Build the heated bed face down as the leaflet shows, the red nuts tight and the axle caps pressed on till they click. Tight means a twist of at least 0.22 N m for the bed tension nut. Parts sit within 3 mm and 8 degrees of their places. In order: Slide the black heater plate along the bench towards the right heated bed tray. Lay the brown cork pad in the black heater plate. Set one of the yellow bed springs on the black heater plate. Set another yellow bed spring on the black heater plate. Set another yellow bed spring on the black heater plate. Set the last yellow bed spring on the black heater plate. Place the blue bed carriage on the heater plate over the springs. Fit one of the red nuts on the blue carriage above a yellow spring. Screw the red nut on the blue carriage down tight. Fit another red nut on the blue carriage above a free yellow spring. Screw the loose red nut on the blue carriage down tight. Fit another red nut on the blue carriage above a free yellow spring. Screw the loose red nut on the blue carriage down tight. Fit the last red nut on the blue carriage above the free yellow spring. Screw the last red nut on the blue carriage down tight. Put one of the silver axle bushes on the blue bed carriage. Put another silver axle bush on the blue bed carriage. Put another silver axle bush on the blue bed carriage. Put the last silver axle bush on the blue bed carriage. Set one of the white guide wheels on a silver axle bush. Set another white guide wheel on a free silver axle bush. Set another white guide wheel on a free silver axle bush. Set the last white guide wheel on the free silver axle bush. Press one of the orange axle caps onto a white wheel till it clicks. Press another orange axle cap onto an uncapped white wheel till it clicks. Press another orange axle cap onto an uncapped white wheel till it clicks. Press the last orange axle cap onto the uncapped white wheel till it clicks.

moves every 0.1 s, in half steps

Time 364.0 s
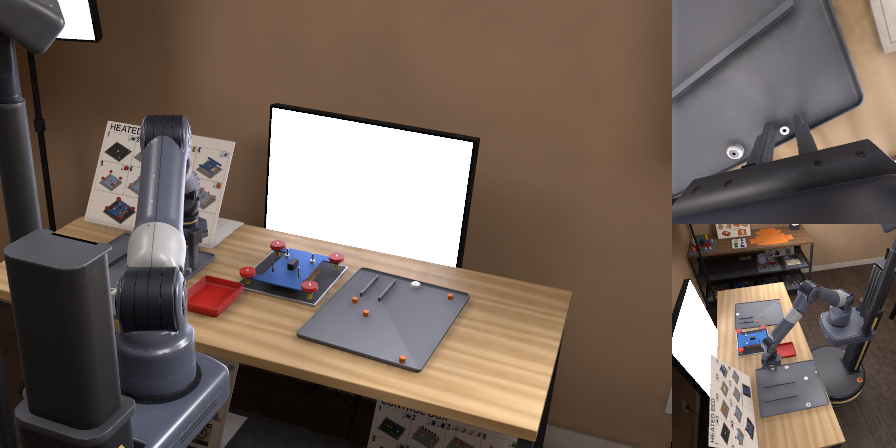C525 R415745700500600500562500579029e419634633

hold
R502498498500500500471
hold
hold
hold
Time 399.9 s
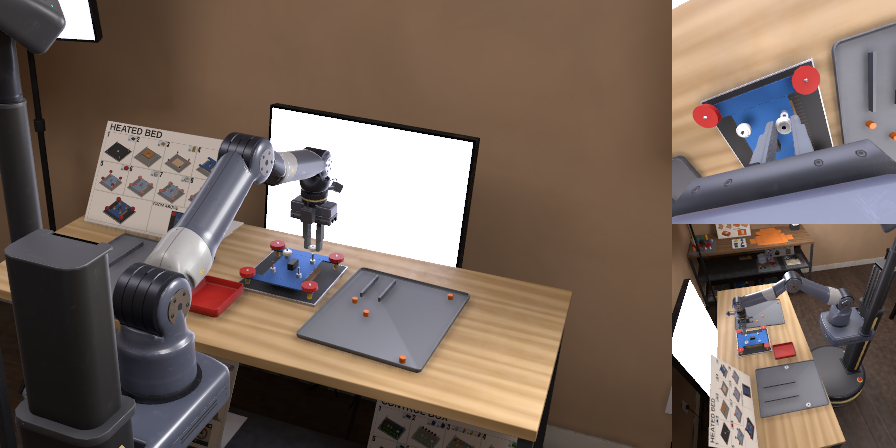C525 R496728702500600500590500456023e460642630

hold
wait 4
R500500498
R500506498
R500510498
R500510498
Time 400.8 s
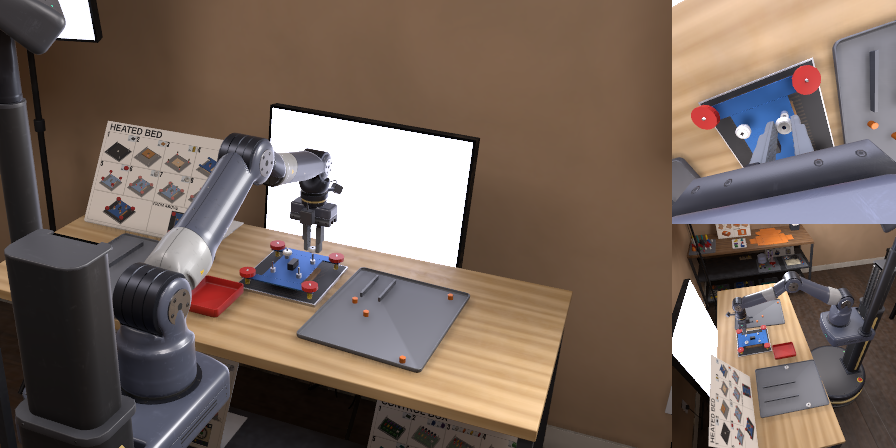C525 R496729702500600500590500456023e460642631

R500508498
R500508498
R498510498
R500514498
R500496500
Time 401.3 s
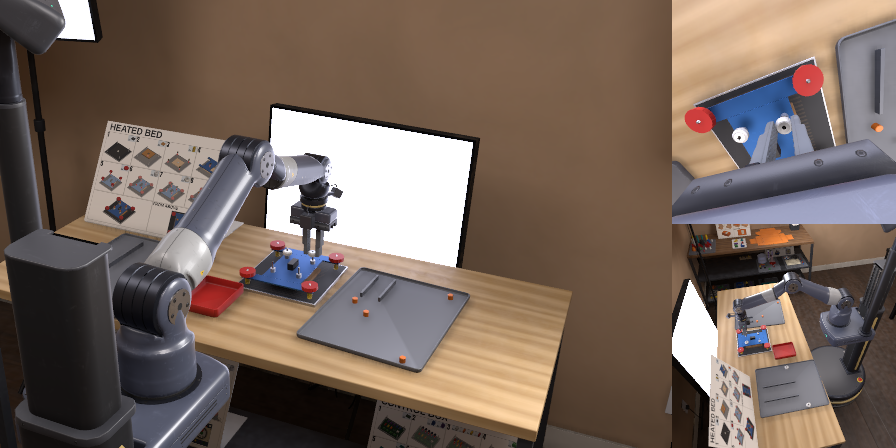C525 R496733702500600500590500456023e460644631

R500484498
hold
hold
hold
hold
R500490498
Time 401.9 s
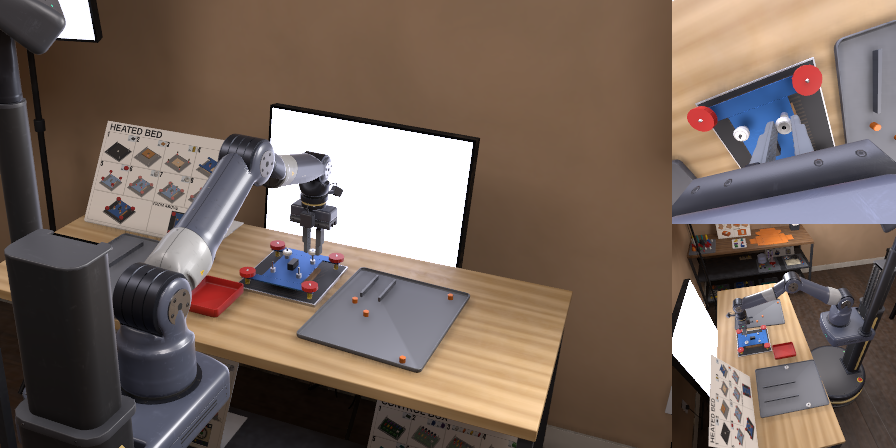C525 R496731702500600500590500456023e460643631

R500484498
hold
hold
hold
hold
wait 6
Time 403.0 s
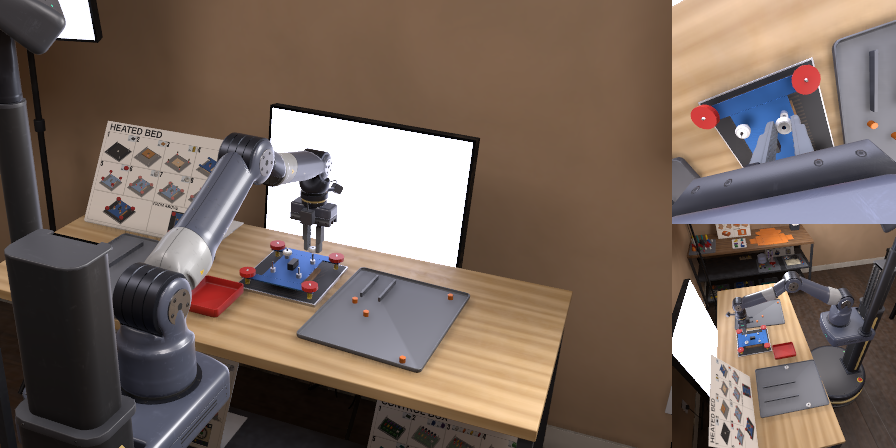C525 R496729702500600500590500456023e460642631

R500502498
R500506498
R498510498
R498510498
R500508498
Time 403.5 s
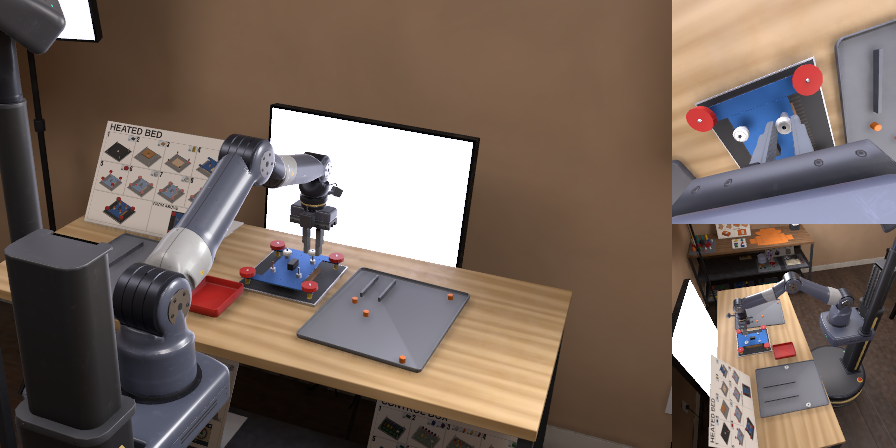C525 R496731702500600500590500456023e460643631

R500508498
R500510498
R500510500
R500510500
R500510498
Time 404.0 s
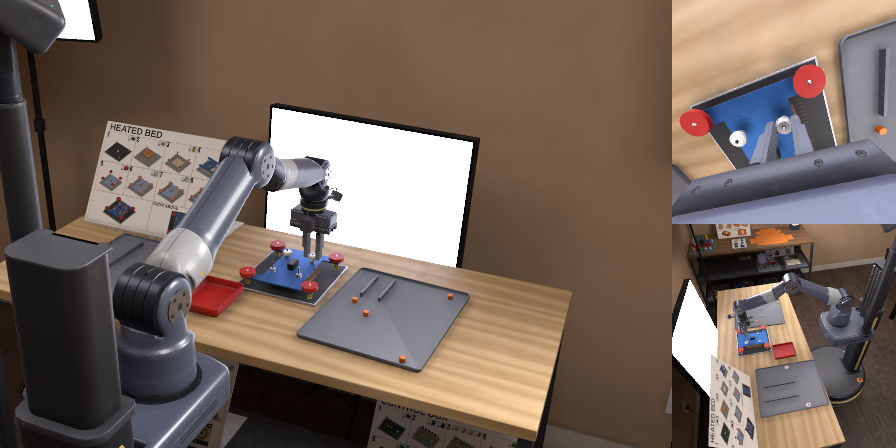C525 R496735702500600500590500456023e460644632

R500508498
hold
R500500498
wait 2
R500500498500500500514
R500500498500500500512
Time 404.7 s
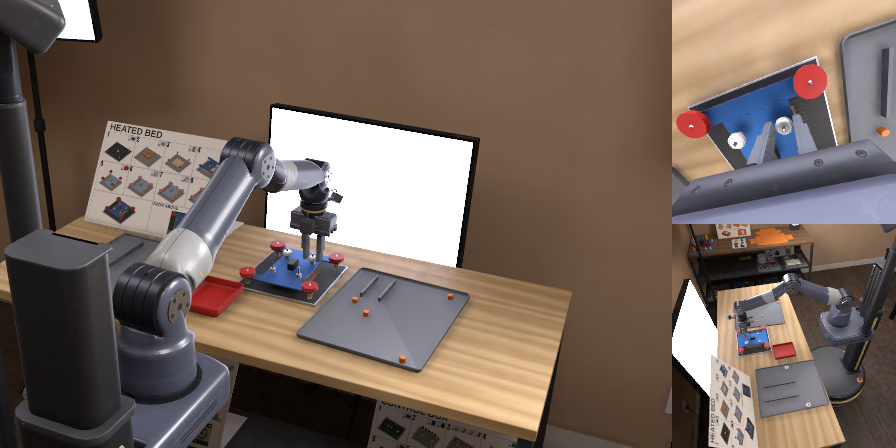C525 R496736702500600500590500456032e461645632

hold
hold
R498490498
R498470498500498500500
R486454495500494500506
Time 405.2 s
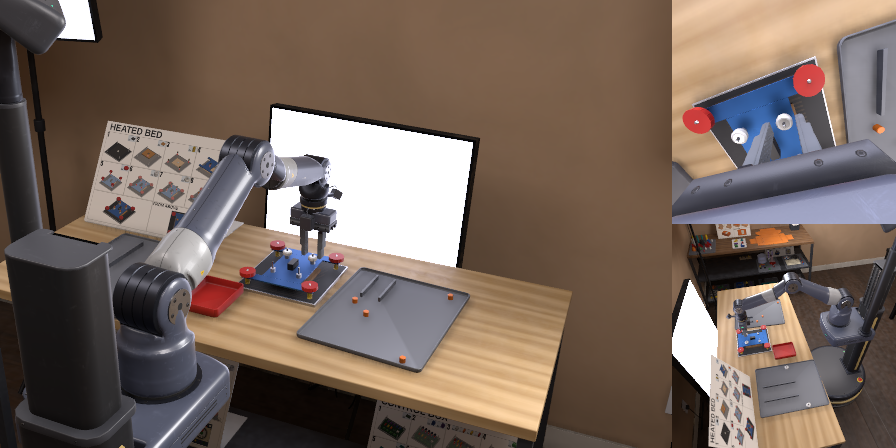C525 R495731702500600500590500457035e460644631

R461452488502482500500
R437460482502472500500
R423476479500466500500
R419492479498464500500
R419500477500466500500
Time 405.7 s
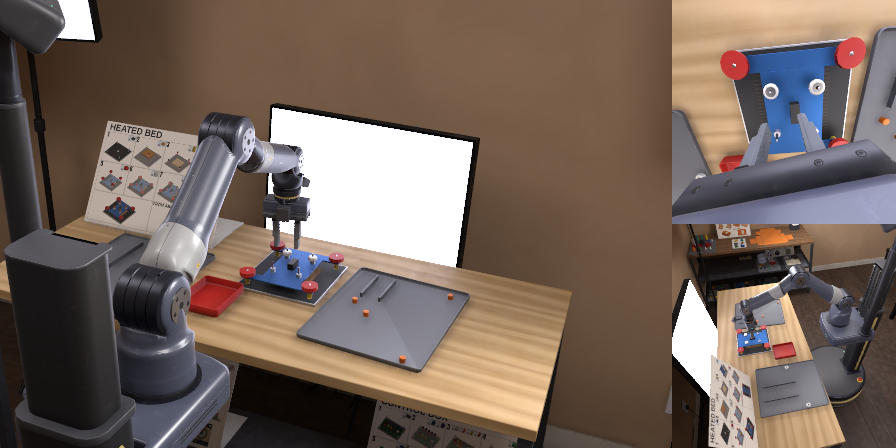C525 R477725697500600500599500484041e451630627

R419498477500464502500
R421498477500464502500
R419498477500464500500
R419498477500466500500
R419498477500464500500
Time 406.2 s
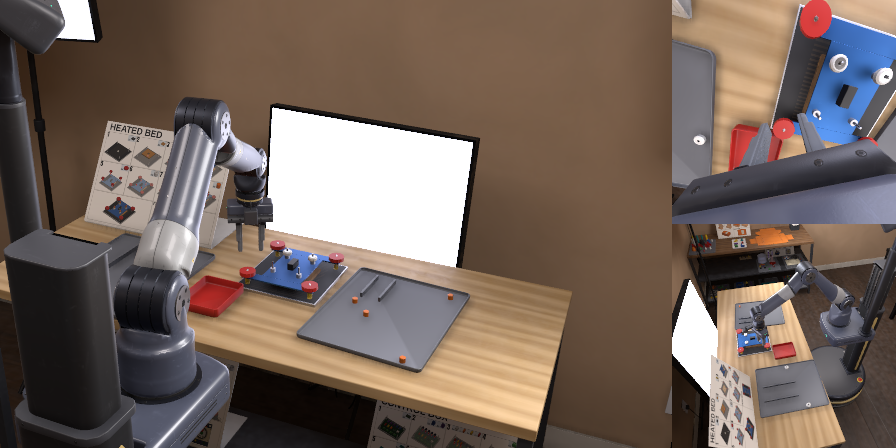C525 R455725692500600500598500517041e440621623

R421498477500464500500
R419498477500464502500
R419498477500466502500
R419498479500464500500
R419498477500464500500
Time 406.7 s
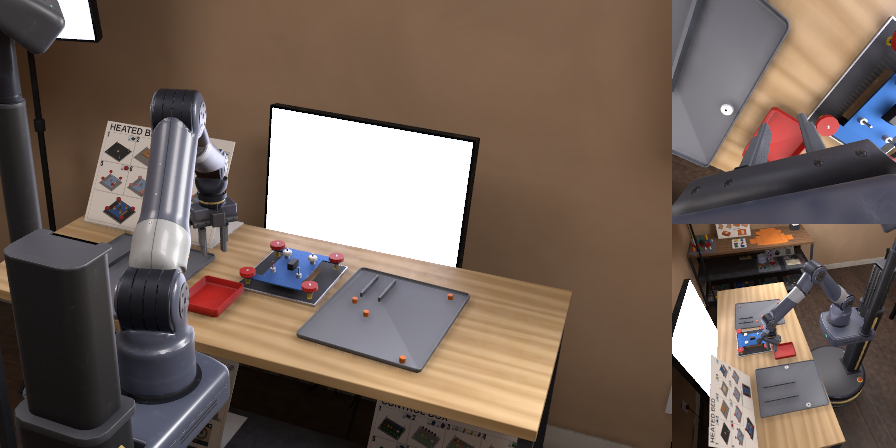C525 R432725687500600501587499550041e429616619

R421498477500466502500
R421498477500464502500
R421502477500464500500
R421508479500466500500
R433522482500470500500
